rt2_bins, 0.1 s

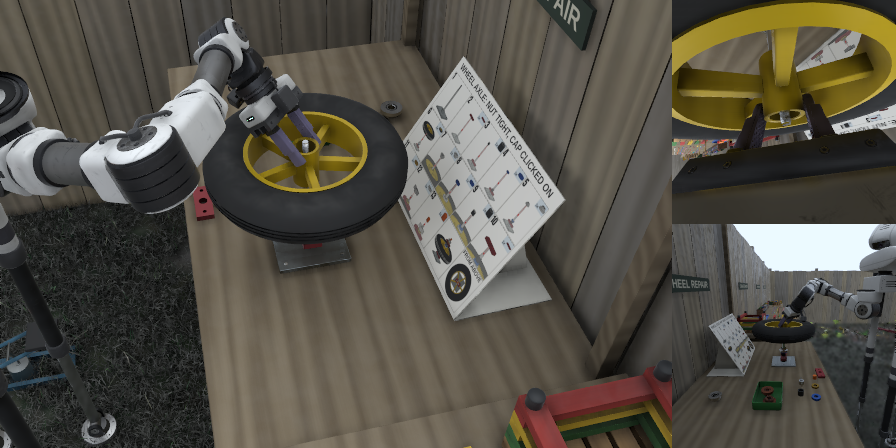R 712 25 1036, 52 -39 -76, 61 80 1, 47. Base. Camera 577 -919 1823, 14 69 -71, 98 -19 1

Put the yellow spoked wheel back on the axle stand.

0 128 128 115 128 128 128 169 128 128 128
